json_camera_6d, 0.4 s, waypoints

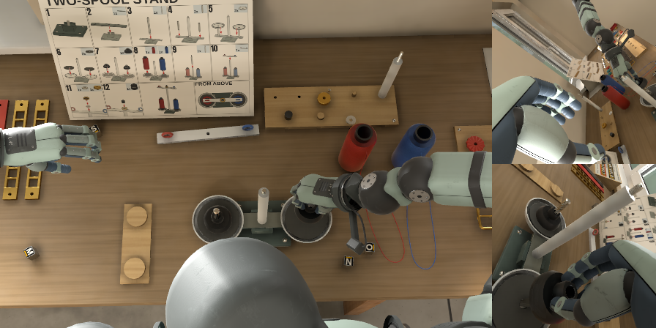R 122 80 1068, 1 34 94, -92 -37 15, 18, tips 12 24 105, 18 53 105, 4 55 105, -10 48 102. L -253 -3 855, 42 22 88, -88 34 33, 45, tips 13 -11 105, 18 -68 106, 3 -68 106, -10 -69 102. Base. Camera 1935, -1 -35 -94
{"right": {"position": [0.122, 0.080, 1.068], "rotation": [-0.401, 0.862, -0.311, -0.916, -0.374, 0.146], "gripper": 0.018, "thumb": [0.012, 0.024, 0.105], "index": [0.018, 0.053, 0.105], "middle": [0.004, 0.055, 0.105], "ring": [-0.010, 0.048, 0.102]}, "left": {"position": [-0.253, -0.003, 0.855], "rotation": [0.230, 0.913, -0.337, -0.877, 0.344, 0.334], "gripper": 0.045, "thumb": [0.013, -0.011, 0.105], "index": [0.018, -0.068, 0.106], "middle": [0.003, -0.068, 0.106], "ring": [-0.010, -0.069, 0.102]}, "base": [0.000, 0.000, 0.000]}

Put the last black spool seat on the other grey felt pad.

{"right": {"position": [0.122, 0.085, 1.080], "rotation": [-0.401, 0.862, -0.311, -0.916, -0.373, 0.147], "gripper": 0.003, "thumb": [0.012, 0.031, 0.103], "index": [0.017, 0.049, 0.104], "middle": [0.003, 0.051, 0.104], "ring": [-0.010, 0.049, 0.102]}, "left": {"position": [-0.253, -0.003, 0.855], "rotation": [0.230, 0.913, -0.337, -0.878, 0.344, 0.333], "gripper": 0.045, "thumb": [0.013, -0.010, 0.105], "index": [0.018, -0.068, 0.106], "middle": [0.003, -0.068, 0.106], "ring": [-0.010, -0.069, 0.102]}, "base": [0.000, 0.000, 0.000]}
